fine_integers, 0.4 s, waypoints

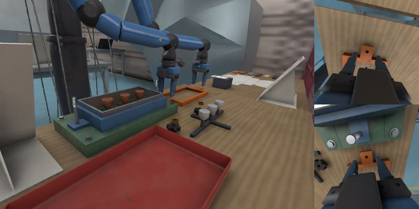R 374 181 58, 0 0 -100, -100 7 0, 56. L 405 516 53, 0 0 -100, 100 -10 0, 56. Base. Camera 754 -464 279, -52 78 -36, 82 57 5
37390,18128,5810,-21436,22956,-81,5593,40483,51648,5260,23239,21097,55,5597,0,0,0

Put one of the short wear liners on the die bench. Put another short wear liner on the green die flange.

36826,11558,15413,-24279,20021,-25,2393,39526,40557,8686,26773,16294,68,2397,10,-4,-1
